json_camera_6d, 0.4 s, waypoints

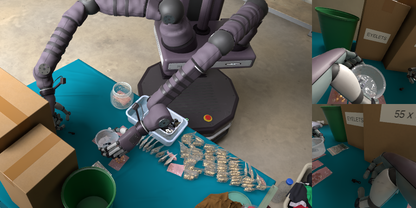R -395 90 1424, 49 67 55, -26 72 -64, 11, tips 16 22 122, 16 61 123, 6 35 80, -9 32 70, -23 31 62. L -200 149 1324, -77 16 61, 36 -69 63, 83, tips 15 7 140, 21 -92 141, 4 -90 140, -12 -87 136, -28 -90 120. Camera 1210, 9 -65 -76
{"right": {"position": [-0.395, 0.090, 1.424], "rotation": [0.832, -0.171, -0.529, -0.262, 0.719, -0.644], "gripper": 0.011, "thumb": [0.016, 0.022, 0.122], "index": [0.016, 0.061, 0.123], "middle": [0.006, 0.035, 0.080], "ring": [-0.009, 0.032, 0.070], "little": [-0.023, 0.031, 0.062]}, "left": {"position": [-0.200, 0.149, 1.324], "rotation": [-0.525, -0.706, -0.476, 0.358, -0.690, 0.629], "gripper": 0.083, "thumb": [0.015, 0.007, 0.140], "index": [0.021, -0.092, 0.141], "middle": [0.004, -0.090, 0.140], "ring": [-0.012, -0.087, 0.136], "little": [-0.028, -0.090, 0.120]}}

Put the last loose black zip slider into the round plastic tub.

{"right": {"position": [-0.368, 0.130, 1.433], "rotation": [0.832, -0.171, -0.529, -0.262, 0.719, -0.644], "gripper": 0.011, "thumb": [0.016, 0.023, 0.122], "index": [0.016, 0.061, 0.123], "middle": [0.006, 0.035, 0.080], "ring": [-0.009, 0.032, 0.070], "little": [-0.023, 0.031, 0.062]}, "left": {"position": [-0.199, 0.149, 1.324], "rotation": [-0.525, -0.706, -0.476, 0.358, -0.691, 0.629], "gripper": 0.069, "thumb": [0.016, -0.002, 0.141], "index": [0.021, -0.085, 0.141], "middle": [0.004, -0.087, 0.140], "ring": [-0.012, -0.088, 0.136], "little": [-0.028, -0.089, 0.120]}}
